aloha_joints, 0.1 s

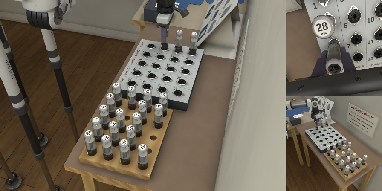R joints -87 91 84 112 88 95 156, 634 244 106, 1 1 -100, -1 -100 -1, 29. Torso joints 613. Base. Camera 879 -885 861, -21 69 -69, 96 28 -1
[-1.526, 1.591, 1.472, 1.949, 1.528, 1.651, 2.730, 0.27, 0.613, 0.000, 0.000, 0.000]

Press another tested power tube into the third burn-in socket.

[-1.527, 1.582, 1.486, 1.950, 1.541, 1.642, 2.730, 0.18, 0.613, 0.000, 0.000, 0.000]
